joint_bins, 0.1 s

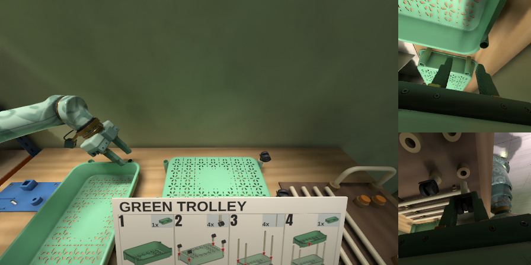R joints 115 126 -104 110 -116 119 38, 207 -529 917, 1 40 -92, -100 1 -1, 26. L joints 103 56 -100 87 -86 81 92, 542 261 934, 0 -47 -88, 100 1 -1, 45. Torso joints 273. Base. Head 0 38. Camera 179 0 1321, 79 0 -61, 0 -100 0

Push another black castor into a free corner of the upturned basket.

125 124 144 134 130 140 134 38 128 128 128 129 128 128 128 105 128 128 128 128 128 128
